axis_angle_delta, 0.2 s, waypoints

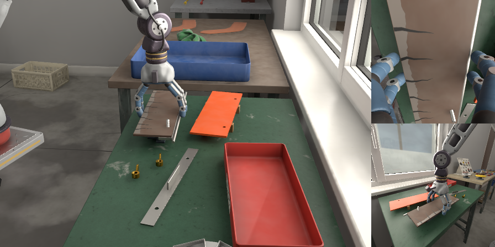R 656 -341 45, 1 -4 -100, 29 -96 4, 111, tips 19 -60 147, 18 67 147, -18 66 146, -18 -53 147. Base. Camera -381 -846 532, 84 34 -42, 38 -92 0

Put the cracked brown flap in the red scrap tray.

position: 0.1 -0.1 0.0; rotation: 0.94 0.32 0.09 0.4; gripper: 7.9; thumb: 0.0 1.4 0.1; index: 0.0 -2.4 0.3; middle: 0.0 -2.5 0.3; ring: 0.0 2.2 0.0
base: 0.0 0.0 0.0
